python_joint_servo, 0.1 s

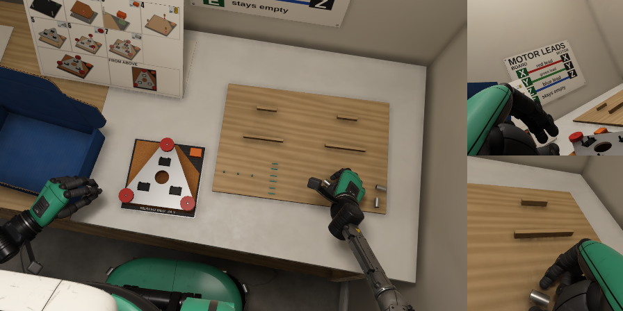R joints 59 87 -97 101 24 -24 106, 435 -452 25, 19 28 -94, 82 -57 0, 13, tips 15 27 125, 15 66 125, 6 44 75, -10 40 66, -21 39 60. L joints -43 56 -6 132 22 13 23, 316 120 134, 47 -61 -64, -62 29 -73, 6, tips 15 -36 124, 24 -57 126, 6 -57 125, -10 -40 66, -21 -39 60. Torso joints 365. Base. Camera 124 -239 1146, 30 4 -95, 12 -99 0
right.servo_j([1.025, 1.515, -1.694, 1.769, 0.421, -0.410, 1.847])
right.gripper.move(0.013)
right.move_thumb(0.015, 0.027, 0.125)
right.move_index(0.015, 0.066, 0.125)
right.move_middle(0.006, 0.044, 0.075)
right.move_ring(-0.010, 0.040, 0.066)
right.move_little(-0.021, 0.039, 0.060)
left.servo_j([-0.750, 0.977, -0.111, 2.310, 0.390, 0.228, 0.404])
left.gripper.move(0.006)
left.move_thumb(0.015, -0.036, 0.124)
left.move_index(0.024, -0.057, 0.126)
left.move_middle(0.006, -0.057, 0.125)
left.move_ring(-0.010, -0.040, 0.066)
left.move_little(-0.021, -0.039, 0.060)
torso.move(0.365)
base.move(0.000, 0.000, 0.000)

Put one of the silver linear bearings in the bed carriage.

right.servo_j([1.025, 1.515, -1.694, 1.769, 0.422, -0.410, 1.846])
right.gripper.move(0.007)
right.move_thumb(0.015, 0.033, 0.125)
right.move_index(0.015, 0.062, 0.125)
right.move_ring(-0.009, 0.040, 0.066)
left.move_ring(-0.009, -0.040, 0.066)
